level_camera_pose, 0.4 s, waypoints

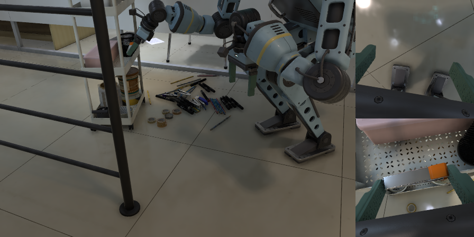R -224 440 1438, -62 77 19, 10 -16 98, 91. L 190 449 996, 0 100 0, -35 0 93, 110. Camera 812, -2 49 87, 100 4 0
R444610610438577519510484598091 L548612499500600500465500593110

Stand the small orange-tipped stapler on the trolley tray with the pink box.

R426619611438577517509485598085 L548613499500600500465500594110
